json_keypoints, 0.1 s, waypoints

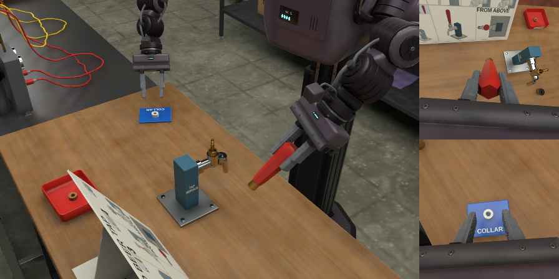R 374 -341 74, 40 44 -80, 74 -67 0, 43. L 537 258 267, 47 -39 -79, -42 -89 19, 30. Base. Camera 1105 616 812, -57 -55 -61, -70 71 0
{"right": {"points": [325.9, -393.9, 170.3, 350.7, -319.6, 74.2, 397.1, -361.8, 74.0]}, "left": {"points": [480.5, 304.8, 361.3, 526.5, 235.5, 271.3, 547.5, 279.5, 261.8]}, "base": [0.0, 0.0, 0.000]}

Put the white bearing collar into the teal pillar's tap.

{"right": {"points": [326.9, -391.9, 164.5, 351.8, -317.7, 68.3, 398.2, -359.9, 68.2]}, "left": {"points": [481.3, 305.0, 362.1, 532.5, 248.7, 268.8, 541.0, 266.4, 264.9]}}
